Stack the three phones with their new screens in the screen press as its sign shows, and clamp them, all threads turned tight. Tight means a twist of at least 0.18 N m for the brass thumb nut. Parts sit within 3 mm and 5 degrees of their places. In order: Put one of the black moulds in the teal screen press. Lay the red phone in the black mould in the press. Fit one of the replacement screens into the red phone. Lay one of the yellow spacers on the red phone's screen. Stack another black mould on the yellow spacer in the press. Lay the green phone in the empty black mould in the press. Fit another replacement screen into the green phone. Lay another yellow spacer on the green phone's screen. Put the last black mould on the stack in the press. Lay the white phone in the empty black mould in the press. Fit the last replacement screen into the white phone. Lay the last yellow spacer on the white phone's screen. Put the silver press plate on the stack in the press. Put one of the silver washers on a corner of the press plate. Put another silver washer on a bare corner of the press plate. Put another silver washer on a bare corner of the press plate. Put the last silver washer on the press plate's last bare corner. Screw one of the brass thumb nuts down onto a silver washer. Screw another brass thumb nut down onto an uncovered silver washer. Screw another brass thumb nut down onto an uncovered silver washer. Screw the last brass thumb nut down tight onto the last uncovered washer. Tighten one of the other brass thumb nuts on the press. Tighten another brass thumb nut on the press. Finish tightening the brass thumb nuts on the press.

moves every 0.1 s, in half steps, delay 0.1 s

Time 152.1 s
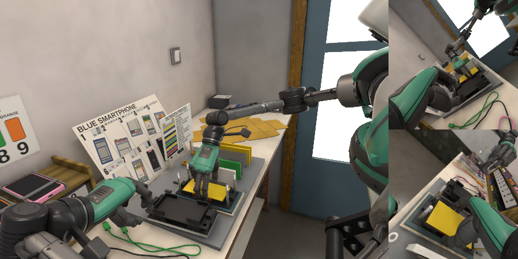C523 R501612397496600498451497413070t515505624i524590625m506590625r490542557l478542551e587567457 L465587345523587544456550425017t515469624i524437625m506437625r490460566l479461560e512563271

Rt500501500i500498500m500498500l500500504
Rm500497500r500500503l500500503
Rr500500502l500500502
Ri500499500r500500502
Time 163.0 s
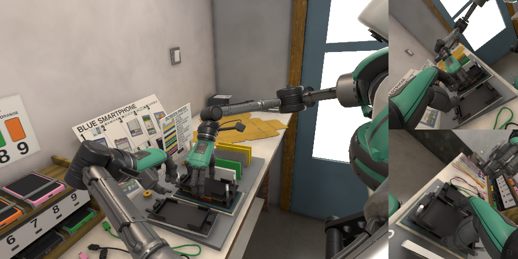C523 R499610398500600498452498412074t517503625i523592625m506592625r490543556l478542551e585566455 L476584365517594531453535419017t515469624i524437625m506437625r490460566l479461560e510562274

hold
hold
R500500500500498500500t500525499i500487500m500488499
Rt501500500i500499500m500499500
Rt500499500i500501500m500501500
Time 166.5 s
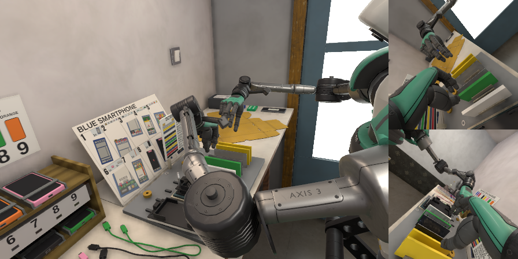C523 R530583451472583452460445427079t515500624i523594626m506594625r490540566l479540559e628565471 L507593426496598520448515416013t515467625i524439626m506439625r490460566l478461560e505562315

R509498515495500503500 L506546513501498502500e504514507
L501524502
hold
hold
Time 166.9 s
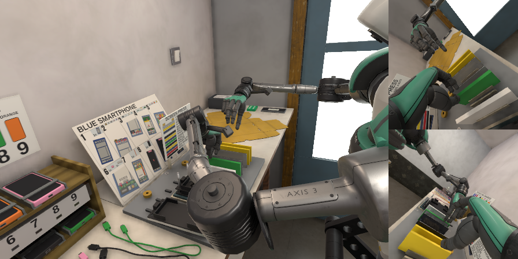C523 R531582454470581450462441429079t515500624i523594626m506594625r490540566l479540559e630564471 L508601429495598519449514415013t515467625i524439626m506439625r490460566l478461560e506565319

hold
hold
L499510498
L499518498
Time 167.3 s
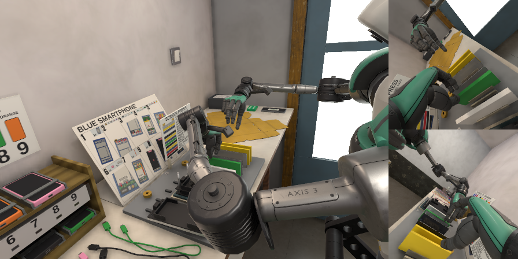C523 R531582454470581450461441429079t515500624i523594626m506594625r490540566l479540559e630564471 L508601429495598520449514415013t515467625i524439626m506439625r490460566l478461560e506565319

R500500500 L499522498
L500516500
L500514500
L500512500
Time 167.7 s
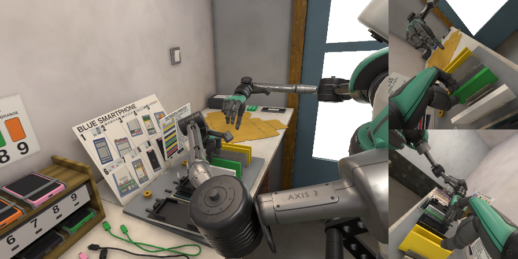C523 R531582454470581450461441429079t515500624i523594626m506594625r490540566l479540559e630564471 L508605429495598520449514415013t515467625i524439626m506439625r490460566l478461560e507567319

L502508499
hold
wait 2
Lt500494500i500506500m500505500
hold
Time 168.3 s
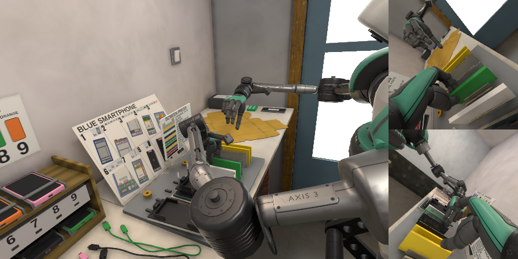C523 R531582454470581450461441429079t515500624i523594626m506594625r490540566l479540559e630564471 L508606429495598520449514415013t515467625i524439626m506439625r490460566l478461560e507568318

Lt500494500i500506500m500505500
Lt500498500i500506500m500505500
Lt501494498i499503499m500502499
Lt502486495i498507497m499504497r500500498l501499498
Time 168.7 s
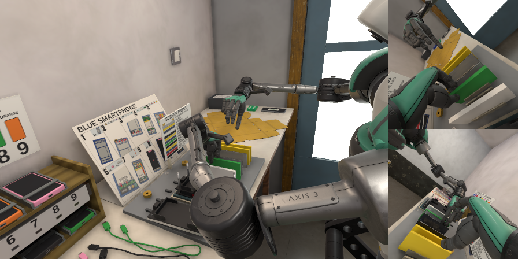C523 R531582454470581450461441429079t515500624i523594626m506594625r490540566l479540559e630564471 L508606429495598520449514415004t515463625i524445627m506444626r490460566l478461560e507568318

Lt503478491i497510495m499506496r500500497
Lt503476491i498509495l501499497
L500486500r500500497
L501464502t503480492m500506497r500500497l500500498
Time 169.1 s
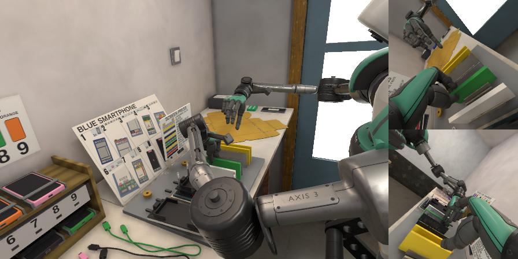C523 R531582454470581450461441429079t515500624i523594626m506594625r490540566l479540559e630564471 L508606429495598519449514415000t515461624i524446626m506445624r490460563l479460557e507568318

L501434502t502482492i498511495m500507496r500500497l500500498
L503408501
L496408490507502496500i497510496m499508496r500500497l500499498e489464490
L487426475517502490500
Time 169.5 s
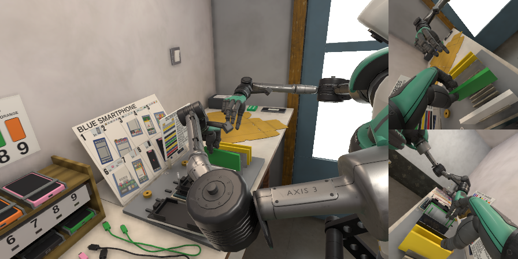C523 R531582454470581450461441429079t515500624i523594626m506594625r490540566l479540559e630564471 L508595429495598520449514415000t515460624i525446625m506445624r490460560l479460555e506563319

R496500490 L478456460526500484500
R487500475497500499500 L474482453529500482500t503482493r500499498l500499498
R476496454494500501500 L472496451532500480500
R464494430491500505500 L474502453534500479500
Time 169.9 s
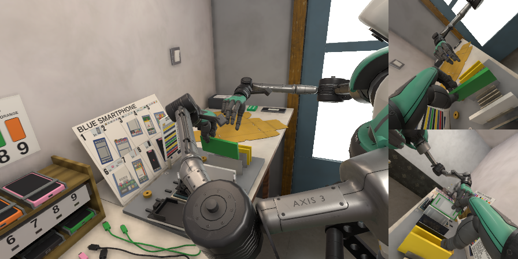C523 R530582452470581449461441429079t515500624i523594626m506594625r490540566l479540559e629565471 L505584423503594535450532419000t514460624i523446625m506445624r490460558l478459553e505565309

R457494414490500506500 L474504453534500479500r500499499l500500499
R453494404490500506500e471520492 L474502453533500482500
R451494401490500506500e466520490 L472502451533500482500
R451492401490500506500e462524488 L474502453532500480500r499498499
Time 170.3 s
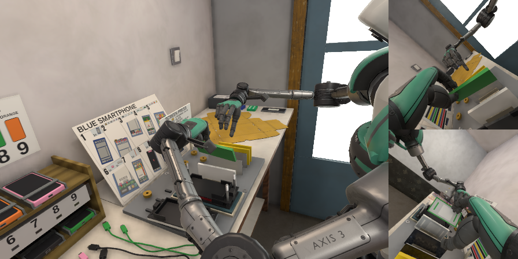C523 R522581436468576444464435433079t515500624i523594626m506594625r490540566l479540559e625569469 L500583414515581556457556430000t514460624i523446625m506445624r490459556l478458551e509576297

R454494406488500507500e460528485 L476504456531500481500
R458494416490500506500e462524484 L477504462527500483500
R467494434491502505500 L485502472520500487500
R478496457 L492500484512500493500
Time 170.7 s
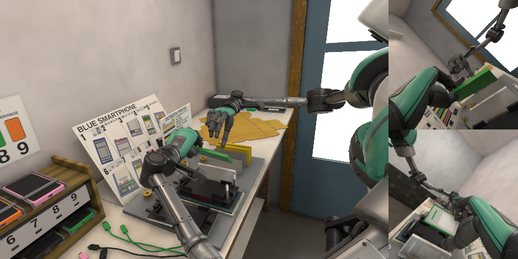C523 R512580417465571438466429438079t515500624i523594626m506594625r490540566l479540559e616574466 L494583406524565572465575444000t514460624i523446625m506445624r490457556l478458551e516585290

R492498479497500502500 L498500492505500497500
hold
R500500500
hold
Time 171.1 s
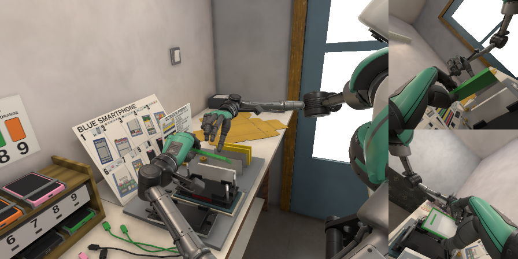C523 R509579410464568436467427440079t515500624i523594626m506594625r490540566l479540559e613576465 L493583404526559576468580449000t514460624i523446625m506445624r490457556l478458551e518587290

hold
R498506492507504503500
R495512484512506504500
R493516476516506504500
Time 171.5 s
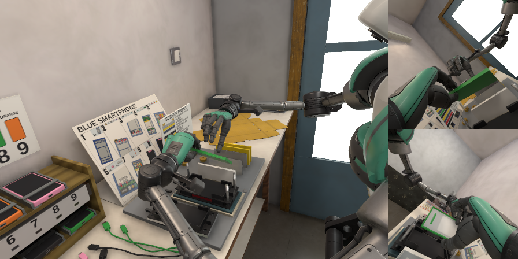C523 R509580410462570439467428439079t515500624i523594626m506594625r490540566l479540559e614576465 L493583404526560576468580449000t514460624i523446625m506445624r490457556l478458551e517587290

R490518476515506505500
R489518478509504504500
R490520483
R494512490
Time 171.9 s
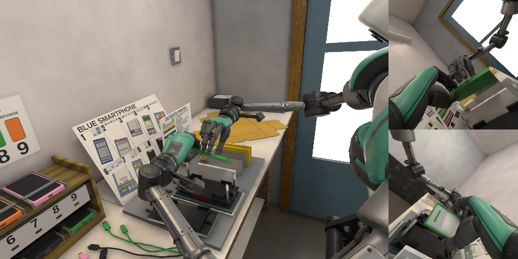C523 R506584405459573446467433434079t515500624i523594626m506594625r490540566l479540559e613576465 L493583404526560576468580449000t514460624i523446625m506445624r490457556l478458551e517587290

hold
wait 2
Rt500506500i500496500m500495500
Lt502483494
Rt500506500m500495500
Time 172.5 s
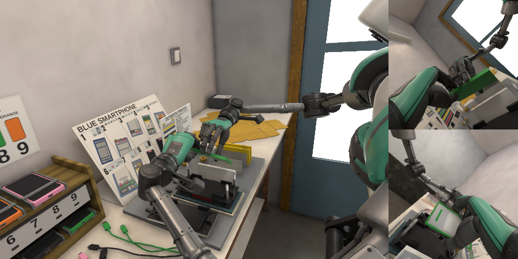C523 R506586404459573446467433434077t515501624i523593626m506593625r490540566l479540559e612577464 L493583404526560576468580448000t514460624i523446625m506445624r490457556l478458551e517587290

Rt500506500i500496500m500495500
Rt500506500m500495500
Rt500505500i500496500m500495500
Rt500500501i500496500m501500500
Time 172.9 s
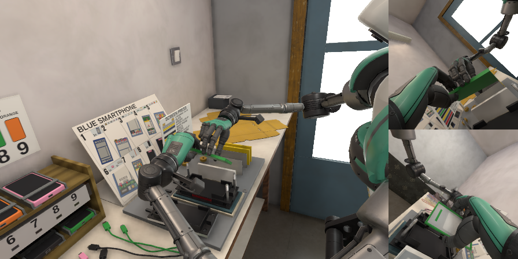C523 R506586405459573446467433434064t515508624i523588626m506586625r490540566l479540559e612577464 L493583404526560576468580448000t514460624i523446625m506444624r490457556l478458551e517587290

hold
Rt500509500i500498500m500496499
R500500500t502529496i499490500m499487498r500500498l500500498
Rt503544489i499481498m499479495r500500497
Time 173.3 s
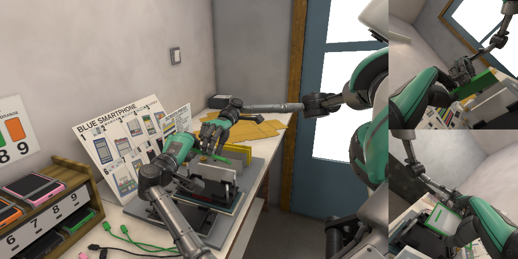C523 R506586405459573446467433434064t515507625i523585626m507586625r490540566l479540559e612577464 L493583404526560576468580448000t514460624i523446625m506444624r490457556l478458551e517587290

Rt503547486i499477497m499477494l500500497
Rt503546486i499476496m499475494r500500497
Rr500500497l501501498
Rl501501498
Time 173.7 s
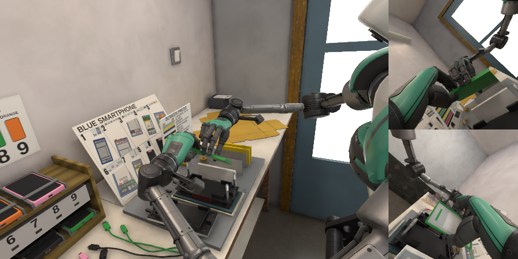C523 R506586405459573446467433434059t516511625i524586626m506585625r490540563l479540556e612577464 L493583404526560576468580448000t513460624i523446625m506444624r490457556l478458551e517587290

Rr500500497l500501498
hold
Ri498477497m500476494r500501497l500500498 Lt501491497i499505498m500504498
Lt501500500i500501500m500501500
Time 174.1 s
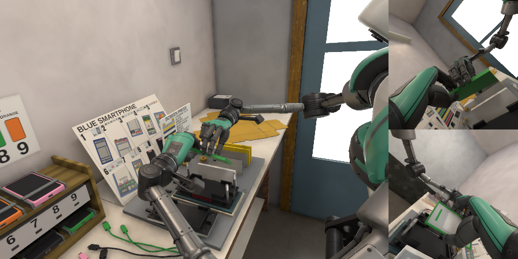C523 R506586405459573446467433434059t515510625i524585625m506585625r490540559l479541553e612577464 L493583404526560576468580448000t513460624i523446625m506444625r490457556l478458551e517587290

Rr500501498l500501498 Lt500501500i500499500m500499500
Lt500501500i500498500m500498500
Lt500502500i500498500m500497500
Rr499501499l500500499 Lt500502500i500497500m500497500
Lt501508500i500492500m500493500r500502504l501502502
Lm500495500r500501504l500501503
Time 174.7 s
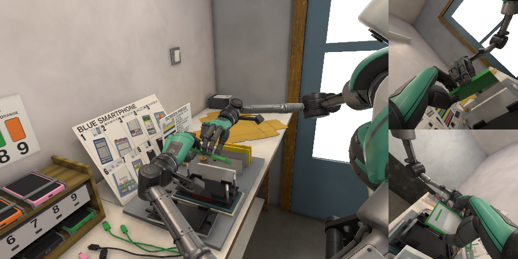C523 R506586405459573446467433434059t515510625i524585625m507585625r490542557l478542551e612577464 L493583404526560576468580448006t513463624i523443626m506441625r490457556l478458551e517587290

Lr500502507l501502506
Lt501502500i501498500r500500504
L495492489r500500504l500500503
L487478468498500501500r500500502l500500502
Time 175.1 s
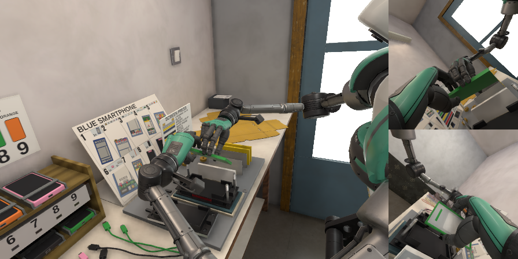C523 R506586405459573446467433434059t515510625i524585625m507585625r490542556l478542551e612577464 L493583404526560576468580448019t514470624i523436625m506436625r490459562l478461557e517587290

R499500498503500498500 L478474445490502504500r500500502e488466461
R500500496509500495500 L471484429476504507500
R496504490514500489500 L465496423467504511500r500501501l501500501
R492508486522500482500e471458511 L465504423462504511500r500501501
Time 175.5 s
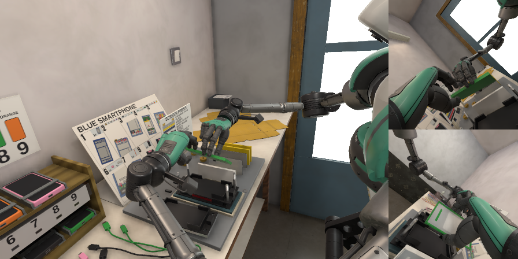C523 R506586404460575448466435432059t515510625i524585625m507585625r490542556l478542551e611576464 L489580394525566571465575443019t515470624i524436625m506436625r490459565l478461558e515581283

R491510485529500478500 L464508426462504511500
R489510486532500476500 L464508426461506512500r500500501
R490512483532498476500 L464508430462506511500
R489510481532498476500 L467506434464504510500
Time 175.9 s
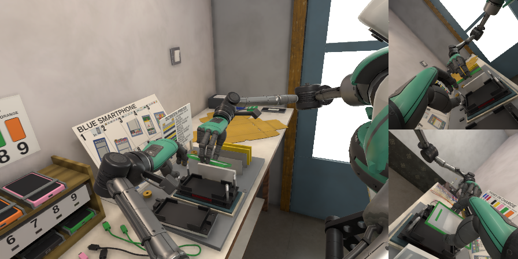C523 R504589402472588463458454422059t515511625i524585625m507585625r490542556l478542551e604567466 L482582378521584550458554427019t515470624i524436625m506436625r490460566l479461559e513571277

R490512480533498477500 L475508447472504508500
R490512480533500477500 L484504465483502506500
R491522482530500477500 L494502483490502504500
R491540485525500480500e451478474 L498500492
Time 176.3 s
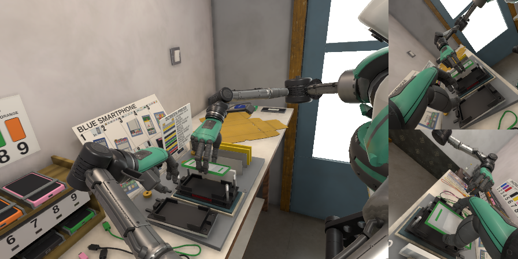C523 R503592399489598484453480414059t515511625i524585625m507585625r490542556l478542551e592559463 L476584366517593533453537420019t515470624i524436625m506436625r490459566l479461559e511566276

R494554490518498487500e469494479
R498552497
R502536499 L501498502
hold
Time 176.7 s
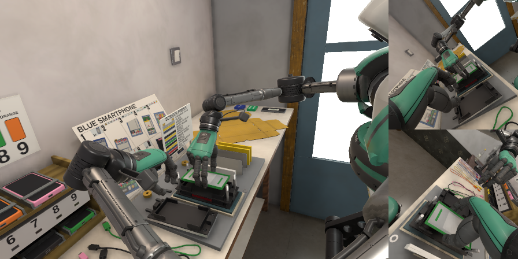C523 R501602397499600497452497412059t515511625i524585625m507585625r490542556l478542551e585557459 L476584365516594531453535419019t515470624i524436625m506436625r490459566l479461559e511565276

R500502500
hold
hold
R500504500
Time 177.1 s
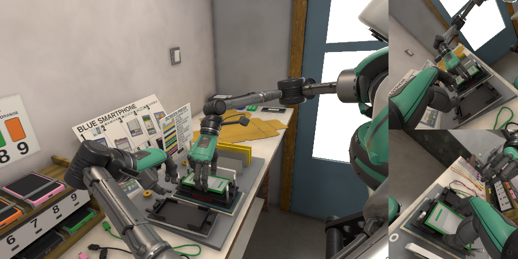C523 R502604397499600497452497412059t515511625i524585625m507585625r490542556l478542551e586558458 L476584365516594531453535419019t515470624i524436625m506436625r490459566l479461559e511565276

R500510500502500499500
R500514500
R502512499
R502512499
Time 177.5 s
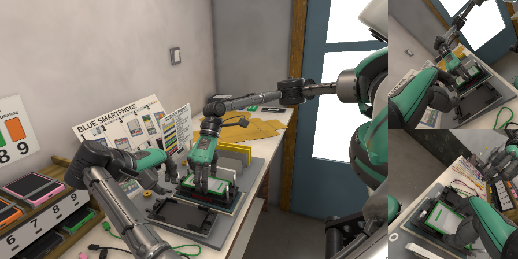C523 R501606397499600498452497412059t515511625i524585625m507585625r490542556l478542551e585559458 L476584365516594531453535419019t515470624i524436625m506436625r490459566l479461559e511565276

R500512500
R500508500
hold
hold
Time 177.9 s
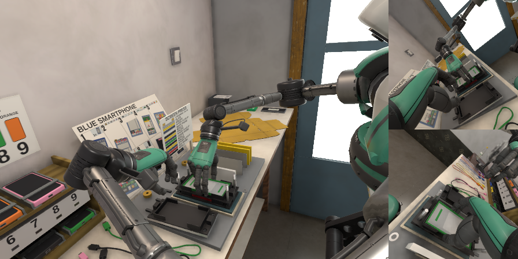C523 R501608397499600498452497412059t515511625i524585625m507585625r490542556l478542551e585560458 L476584365516594531453535419019t515470624i524436625m506436625r490459566l479461559e511565276

Rt501525496i499488499m500488498
Rt501500500i500499500m500499500
Rt500499500i500501500m500501500
Rt500499500i500502500m500502500
Rt500499500i500502500m500502500
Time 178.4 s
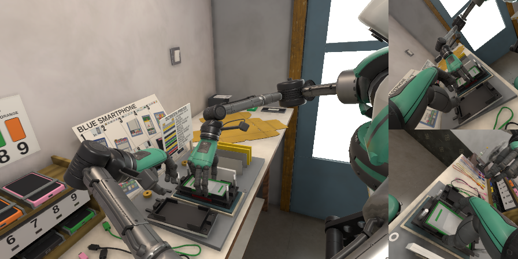C523 R501608397499600498452497412063t515508625i524586625m507586625r490542556l478542551e585560458 L476584365516594531453535419019t515470624i524436625m506436625r490459566l479461559e511565276

Rt500499500i500503500m500503500
Rt500491499i500508500m500507500r500500503l500499503
Rt500494500i500506500m499506500r500499504
Rt500497500i500502500m499502500r501497505l501498506
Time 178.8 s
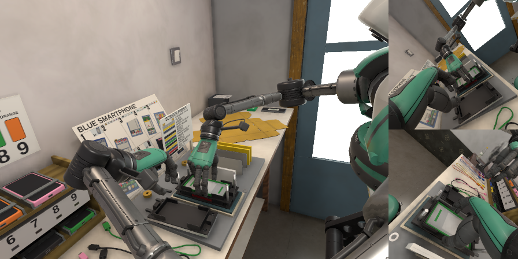C523 R501608397499600497452497412070t515505624i524590625m507590625r490542557l478541551e585560458 L476584365516594531453535419019t515470624i524436625m506436625r490459566l479461559e511565276

Rt500502500i500498500m499498500r500499505
Ri500496500m500497500r500500504l500500503
Rr500501503l500500502
Rr500500502l500500502
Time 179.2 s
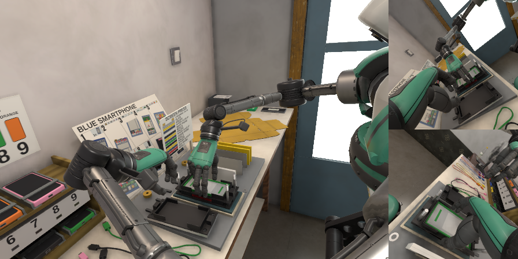C523 R501608397499600497452497412073t515503624i524592625m506591625r490540563l478539557e585560458 L476584365516594531453535419019t515470624i524436625m506436625r490459566l479461559e511565276

Rr500500502
hold
Rr500500501
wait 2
R500474500t500499500i500502500m500501500 L507500512498500501500t500495500i500505500m501504500
R501446502 L515502528
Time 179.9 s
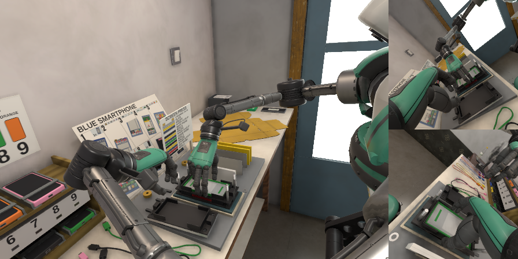C523 R501608397499600497452497412072t515503624i524590625m506590625r490540566l478539559e585560458 L476584365516594531453535419019t515470624i524436625m506436625r490459566l479461559e511565276

R505416509498500501500e505464511 L528502553498500504500t500495500i500505500m500504500e493500519
R512408523495500503500e517462520 L539504575497500507500t500496499i499502499m500501500e489500528
R528424553488500507500 L548504590496500509500t501486495i499507497m499506497r500500498l500500499
R544454583480500510500 L551506598495498510500t500498499i500502500m500501500r500501500l500501500
